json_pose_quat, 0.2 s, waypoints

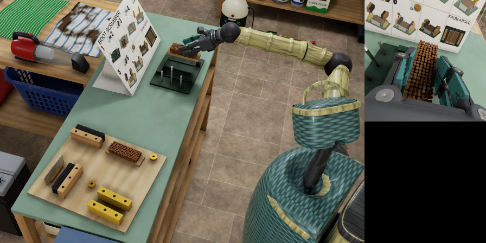R 860 -405 136, 75 30 -59, 37 -93 0, 45. Camera -99 867 1417, 40 -53 -75, -76 -64 5
{"arm": {"position": [0.860, -0.405, 0.136], "rotation": [0.085, -0.875, -0.168, -0.445], "gripper": 0.045}}

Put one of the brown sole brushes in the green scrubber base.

{"arm": {"position": [0.857, -0.407, 0.109], "rotation": [0.085, -0.876, -0.168, -0.445], "gripper": 0.035}}
